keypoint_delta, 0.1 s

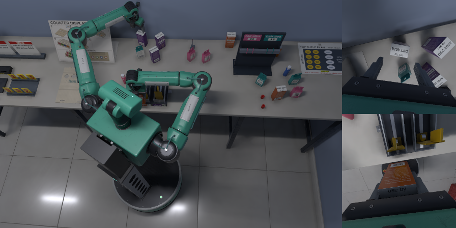R -286 1465 771, 0 100 0, 100 0 -6, 57. L -320 1467 1292, 2 99 14, 89 4 -45, 76. Base. Camera 1658, -6 91 40, 100 6 0

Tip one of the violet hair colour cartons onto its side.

R501500499505500500496500501 L500499499 B500500500
